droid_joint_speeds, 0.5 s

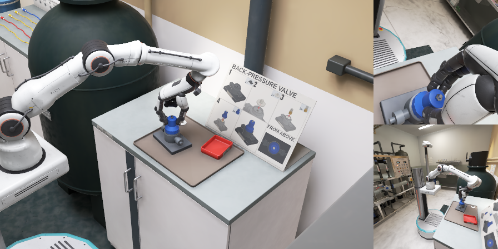R joints 27 54 55 -28 129 166, 602 -232 976, -1 -2 -100, -49 87 -1, 29, tips 22 42 175, 33 92 177, 9 93 178, -14 57 90, -30 56 81. Torso joints 565. Camera -477 -1286 2055, 60 54 -59, 68 -73 2

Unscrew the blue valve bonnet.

[-0.07, 0.07, -0.12, -0.33, 0.24, -0.44, 0.90, 0.003, 0.033, -0.014, -0.003, -0.023, -0.006, 0.000, -0.021, -0.008, 0.001, 0.003, -0.014, -0.001, 0.003, -0.009, 0.000]
